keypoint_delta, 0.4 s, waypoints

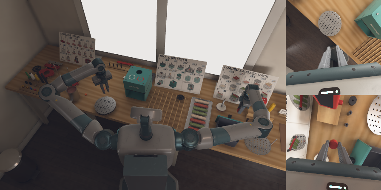R 719 1366 913, 0 100 1, -26 0 -97, 33. L -315 1128 945, 0 100 0, 85 0 53, 21. Base. Camera 1446, -3 78 62, 100 4 0

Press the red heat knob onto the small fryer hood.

R366395513496500490503499509 L500500500500500500500500500 B500500500
